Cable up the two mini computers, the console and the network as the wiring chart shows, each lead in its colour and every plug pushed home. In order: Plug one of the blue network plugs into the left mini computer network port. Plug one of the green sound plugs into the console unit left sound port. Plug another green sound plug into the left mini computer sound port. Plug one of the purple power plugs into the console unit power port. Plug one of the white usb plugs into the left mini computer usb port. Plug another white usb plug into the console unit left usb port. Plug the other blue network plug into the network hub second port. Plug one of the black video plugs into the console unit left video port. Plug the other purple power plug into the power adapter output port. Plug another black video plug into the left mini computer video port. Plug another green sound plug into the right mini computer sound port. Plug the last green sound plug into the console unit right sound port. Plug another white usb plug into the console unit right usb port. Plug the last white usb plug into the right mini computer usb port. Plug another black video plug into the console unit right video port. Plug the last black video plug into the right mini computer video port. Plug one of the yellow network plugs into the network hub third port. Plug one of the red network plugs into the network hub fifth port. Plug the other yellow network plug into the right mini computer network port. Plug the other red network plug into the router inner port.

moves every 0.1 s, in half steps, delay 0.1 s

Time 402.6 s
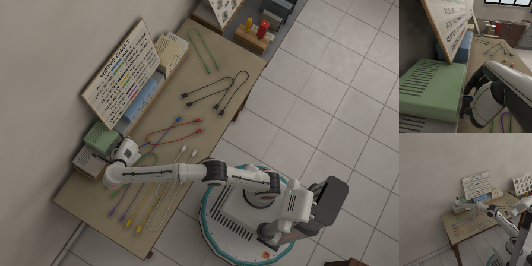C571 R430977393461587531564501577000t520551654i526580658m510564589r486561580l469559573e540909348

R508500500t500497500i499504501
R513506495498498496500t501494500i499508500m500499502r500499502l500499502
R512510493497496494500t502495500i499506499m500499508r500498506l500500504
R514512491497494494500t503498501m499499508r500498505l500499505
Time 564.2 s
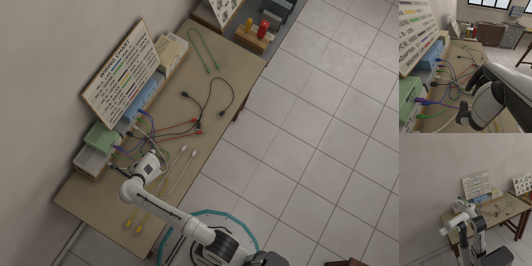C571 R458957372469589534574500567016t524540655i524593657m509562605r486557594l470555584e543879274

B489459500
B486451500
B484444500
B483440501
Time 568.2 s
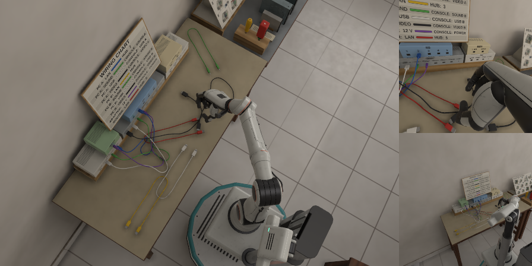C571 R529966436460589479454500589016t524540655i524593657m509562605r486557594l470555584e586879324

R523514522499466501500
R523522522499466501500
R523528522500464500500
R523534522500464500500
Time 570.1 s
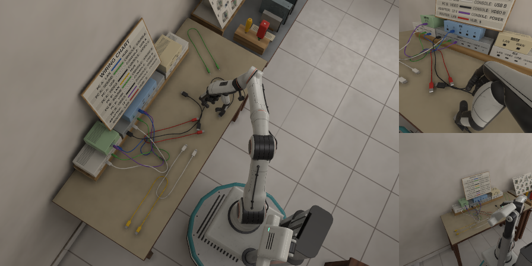C571 R543987448484589457407500536016t524540655i524593657m509562605r486557594l470555584e587896371

hold
R500494500500502500500
R493482504500514500500
R486470509500528500500
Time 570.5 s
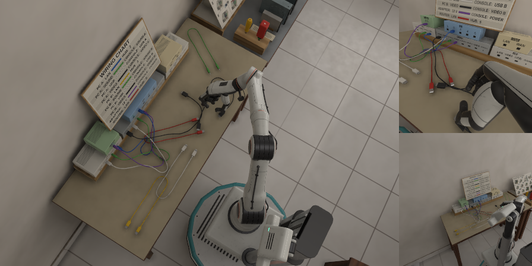C571 R543987448483589457407500536016t524540655i524593657m509562605r486557594l470555584e587896371

R483462509500536500500
R482462510500538500500
R482464510503538500500
R482470510503538500500
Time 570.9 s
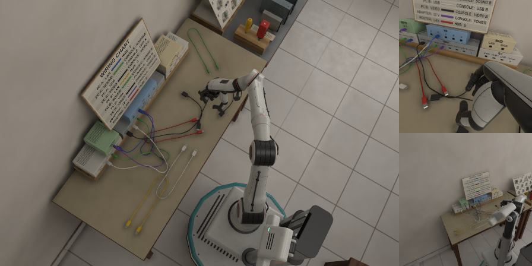C571 R539980451474589462418501558016t524540655i524593657m509562605r486557594l470555584e587891363

R483476509503538500500
R482482510500538500500
R482486510500538500500
R482492510503538500500
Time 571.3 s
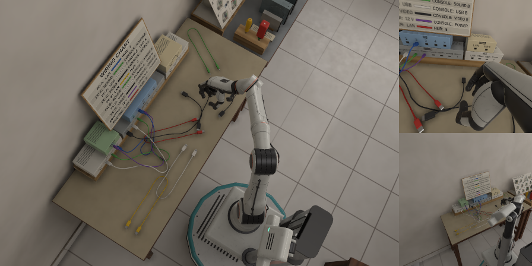C571 R535975455464589471437501578016t524540655i524593657m509562605r486557594l470555584e586886353

R482496510503536500500
R480498509501536499500
R480498509501538499500
R480498509503538500500
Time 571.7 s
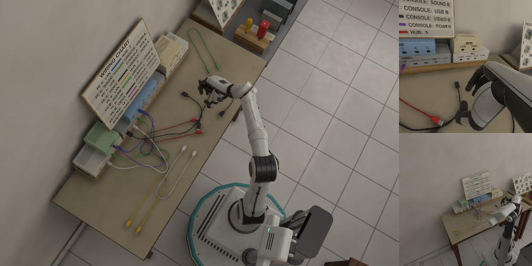C571 R530974458458589481461501592016t524540655i524593657m509562605r486557594l470555584e584883344

R482500510501538499500
R482500510501538499500
R480502509501536499500
R480502509501534499500
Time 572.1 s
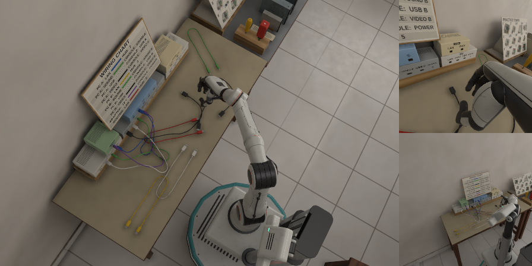C571 R526974461455589494489501599016t524540655i524593657m509562605r486557594l470555584e583881338

R483504509501530499500
R486506506501526499500
R487508505501524499500
R488508507501524499500
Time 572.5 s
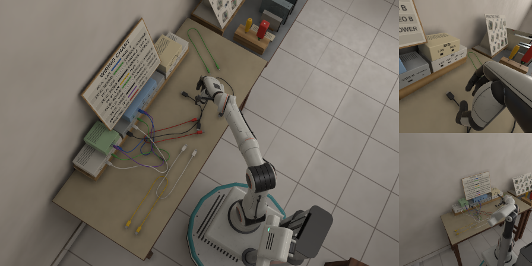C571 R523975464455589505511501599016t524540655i524593657m509562605r486557594l470555584e581880336

R488510507500522500500
R489514506500522500500
R489516506499524499500
R486518506501526499500
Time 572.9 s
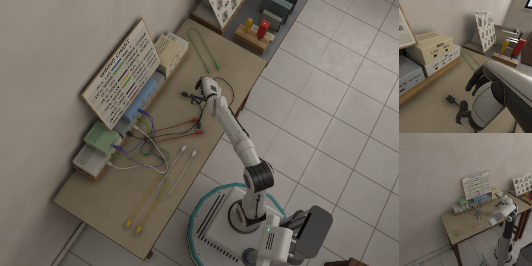C571 R520978466456589512528501596016t524540655i524593657m509562605r486557594l470555584e579881337

R485522510501530499500
R485528510500532500500
R485534510500528500500
R489536506501520499500
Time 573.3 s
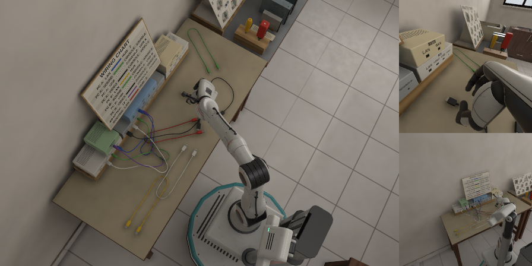C571 R517982469460589521548501588016t524540655i524593657m509562605r486557594l470555584e575882341

R494522503501510499500
R500504500500504500500
hold
hold
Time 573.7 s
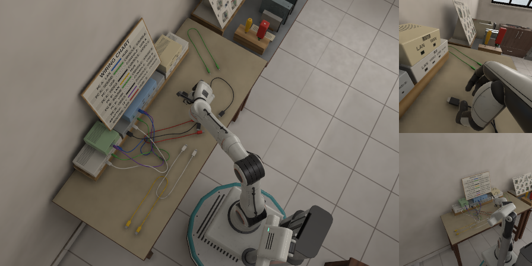C571 R515987470462589525556500583016t524540655i524593657m509562605r486557594l470555584e571884345

R480514501500506500500t500498500i500502500
R463530504503514500500
R466540504501512499500
R483538501
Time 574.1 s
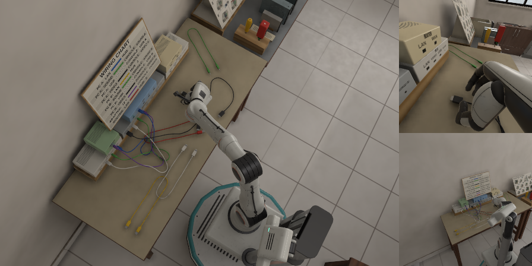C571 R512991470464589527560500580018t524539655i524595657m509562605r486557594l470555584e568886347

R499522499
hold
hold
hold
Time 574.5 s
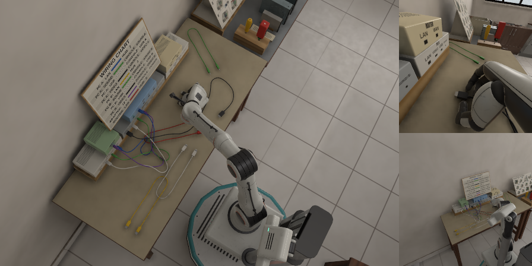C571 R510996471465589528562500579019t524538654i524595657m509562605r486557594l470555584e565887350

Rt500504500i500497500
R501500499t500506500i500495500
Ri500495500
Ri500495500
R499500499i500495500
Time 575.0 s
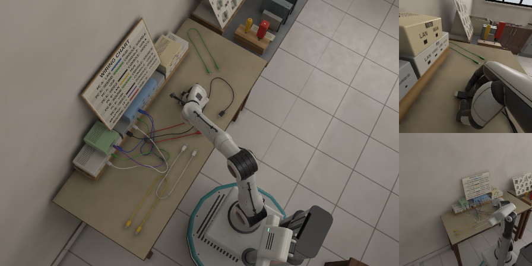C571 R510996471465589528562500579012t524543654i524591657m509562605r486557594l470555584e565887350

Rt500501500i501495500
Rt500502500i500495500
Rt500503500i500495500
Rt500504500i500495500
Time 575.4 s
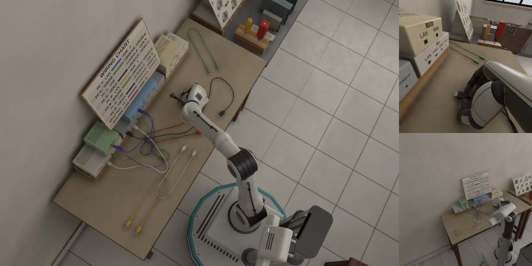C571 R509996471465589528562500579008t524545654i525586657m509562605r486557594l470555584e565887350

Rt500499500i500499499
Rt501502499i501497498m500500499r500500499l500500499
Rt501506497i501493496m500500495r500500496l501500496
R501500499t501508497i502492496
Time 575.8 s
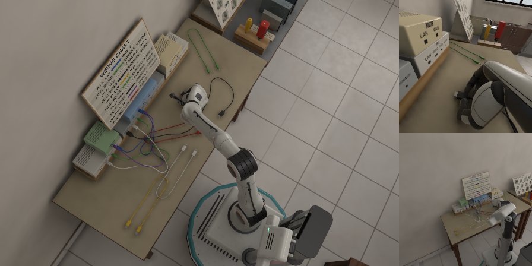C571 R509996471465589528562500579006t525546654i526584656m509562604r486557593l470555584e565887350

Rt500505498i500495498m500500495r500500496l501501496
Rt500503499i500497499m500500496r500500496l501501496
Rm500500496r500501496
Rm500500496r500501496l500501497
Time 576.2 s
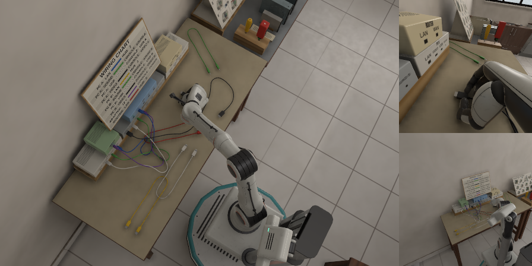C571 R509996471465589528562500579005t525546654i525583656m509562597r486557587l470556578e565887350

Rm500500496r500501496l500501497
Rt500504499m500500496r500501496l500501497
hold
Rm500501498r499502498l500501499
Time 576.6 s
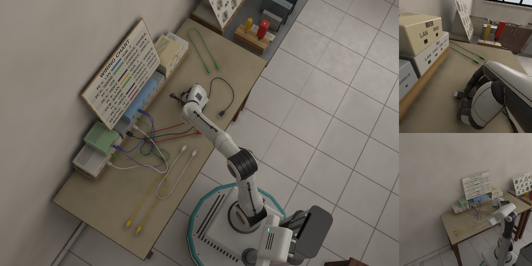C571 R509996471465589528562500579005t525546654i525583656m509562592r486558582l470558574e565887350

R503496500501502501500t500505499i501495498
R510480501501504501500t500507498i501493497m500501499r499502499
R520464502500508500500i501494498m500501499r500502499l500501499
R531460505500520500500t500508497i501492497
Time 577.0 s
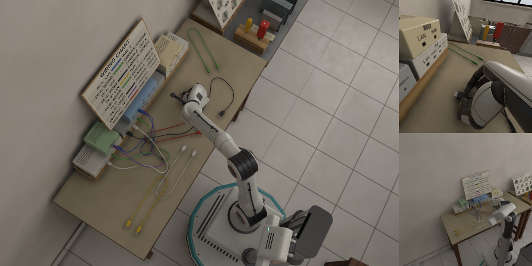C571 R511994471465589529563500577005t524547654i525583656m509563591r486560581l469559573e566887350

R537470507500530500500m500500499r500501499
R537480507500536500500t501509497i502491496m500500499
R536484509500536500500t502510496i502490495
R536488506499536499500t502512495i502488494
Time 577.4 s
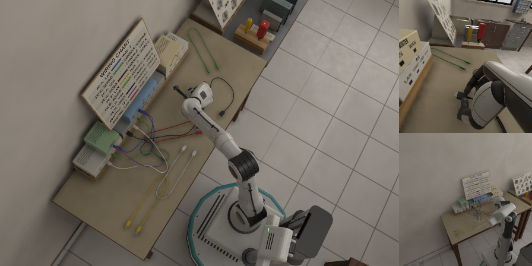C571 R519988473472589536579500561005t524547654i526583657m509564589r486561580l469560573e566887349

R535490503499536499500t501513494i502487493
R533494500501536499500t502515494i503486492
R532498498501536499500r500500499
R532502495499538499500
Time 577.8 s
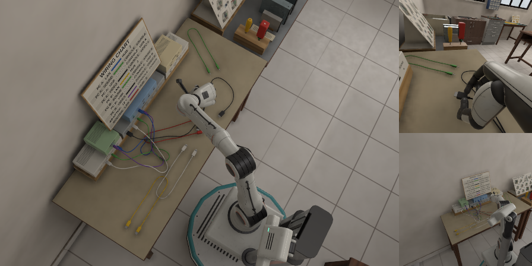C571 R527986474482589542592500538005t524547654i526583657m509564589r486561580l469560573e564888352

R532502495499538499500
R531502493500536500500
R531502493500536500500
R531502493499536499500
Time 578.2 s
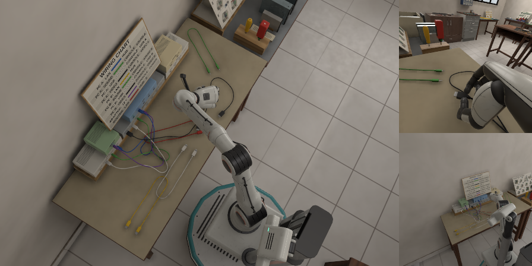C571 R534987473494589545599501512005t525548654i526583657m509564589r486561580l469560572e561891356

R531502493499536499500
R532506492501536499500
R532510489501536499500
R529514486499536499500
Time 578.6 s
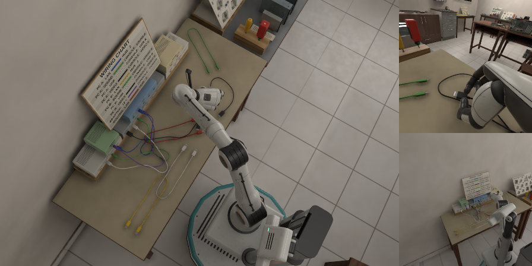C571 R542988472507589546599500485005t525548654i526583657m509564589r486561580l469560572e558895362

R531518485499536499500
R532524483500536500500
R532524483500536500500
R532522495500528500500
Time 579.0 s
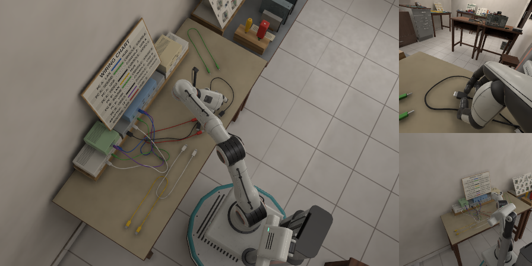C571 R549992468519589542591500458005t525548654i526583657m509564589r486561580l469560572e556900368

R530520506500516500500
R519512506500508500500
R507502501
Rt501510496i502489495m500500499r499501499
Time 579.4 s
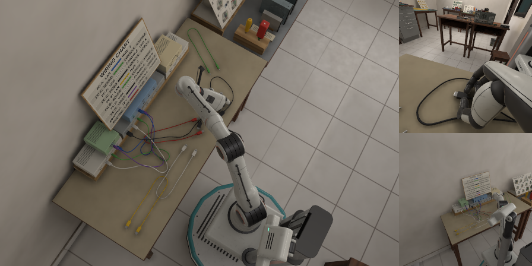C571 R554996469524589539586500448005t525548654i526583657m509564589r486561580l469560572e556904373

R501498499t501506498i501493497l500500499
hold
hold
Rt501505498i501495497
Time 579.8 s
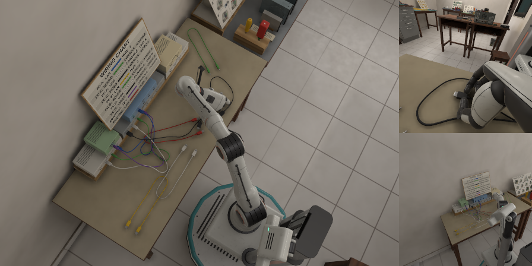C571 R554996469524589539586500448005t525547655i526583657m509564588r485561579l468560572e556904373

Rt500502499i500498499
Rt500499500i500501500
Rt500499500i500501500
Rt500498500i500502500
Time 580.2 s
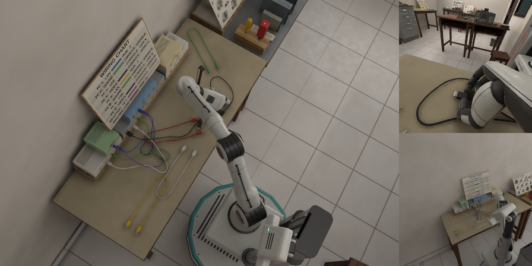C571 R554996469524589539586500448007t525546655i525584657m509564588r485561579l468560572e556904373

Rt500498500i500502500
Rt500494500i499507500m500499503r500499502l500499502
Ri499507500m500499508l500499504
Rt499498500i499505499m500500510r500497508l501497508
